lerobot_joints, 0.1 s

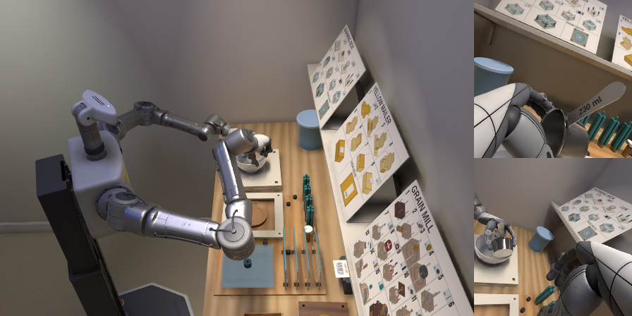R joints 72 60 -49 126 65 -71 48, 622 -98 352, 14 10 -99, 80 57 17, 40, tips 14 23 134, 26 79 135, 7 79 135, -11 44 71. L joints 39 62 -51 106 65 -12 67, 697 176 168, 7 -87 -49, -99 1 -16, 69, tips 11 -6 134, 26 -92 135, 7 -92 134, -12 -46 60. Torso joints 772. Base. Camera 133 -1331 1432, 24 74 -63, 93 -35 -6
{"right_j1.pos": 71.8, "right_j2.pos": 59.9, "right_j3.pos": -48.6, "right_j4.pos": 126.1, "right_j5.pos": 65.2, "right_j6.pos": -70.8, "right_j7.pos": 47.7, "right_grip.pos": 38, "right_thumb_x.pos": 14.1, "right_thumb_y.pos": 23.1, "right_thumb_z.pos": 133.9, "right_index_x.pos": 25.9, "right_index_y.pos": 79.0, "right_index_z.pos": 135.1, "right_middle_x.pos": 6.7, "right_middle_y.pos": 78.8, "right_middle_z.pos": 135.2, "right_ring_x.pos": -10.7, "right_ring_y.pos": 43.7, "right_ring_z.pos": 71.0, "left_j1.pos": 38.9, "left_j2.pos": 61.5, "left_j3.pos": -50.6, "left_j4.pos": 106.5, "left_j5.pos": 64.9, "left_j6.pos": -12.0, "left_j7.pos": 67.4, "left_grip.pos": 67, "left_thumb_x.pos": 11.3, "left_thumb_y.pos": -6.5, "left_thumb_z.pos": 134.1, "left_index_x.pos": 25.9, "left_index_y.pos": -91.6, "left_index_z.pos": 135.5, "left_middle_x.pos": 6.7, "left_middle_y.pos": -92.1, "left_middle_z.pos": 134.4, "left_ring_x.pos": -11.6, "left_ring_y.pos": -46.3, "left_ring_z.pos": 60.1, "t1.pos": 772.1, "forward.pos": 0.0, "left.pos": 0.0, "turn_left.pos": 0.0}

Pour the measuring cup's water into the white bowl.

{"right_j1.pos": 71.9, "right_j2.pos": 60.0, "right_j3.pos": -48.5, "right_j4.pos": 126.1, "right_j5.pos": 65.3, "right_j6.pos": -70.9, "right_j7.pos": 47.7, "right_grip.pos": 38, "right_thumb_x.pos": 14.4, "right_thumb_y.pos": 23.7, "right_thumb_z.pos": 133.8, "right_index_x.pos": 25.6, "right_index_y.pos": 79.4, "right_index_z.pos": 135.2, "right_middle_x.pos": 7.4, "right_middle_y.pos": 78.2, "right_middle_z.pos": 135.3, "right_ring_x.pos": -10.7, "right_ring_y.pos": 43.7, "right_ring_z.pos": 70.7, "left_j1.pos": 38.5, "left_j2.pos": 59.3, "left_j3.pos": -47.0, "left_j4.pos": 108.7, "left_j5.pos": 54.4, "left_j6.pos": -22.9, "left_j7.pos": 70.6, "left_grip.pos": 52, "left_thumb_x.pos": 9.3, "left_thumb_y.pos": -34.5, "left_thumb_z.pos": 131.1, "left_index_x.pos": 24.4, "left_index_y.pos": -78.7, "left_index_z.pos": 134.8, "left_middle_x.pos": 6.6, "left_middle_y.pos": -79.5, "left_middle_z.pos": 132.0, "left_ring_x.pos": -11.6, "left_ring_y.pos": -46.3, "left_ring_z.pos": 60.1, "t1.pos": 771.6, "forward.pos": 0.0, "left.pos": 0.1, "turn_left.pos": 0.0}
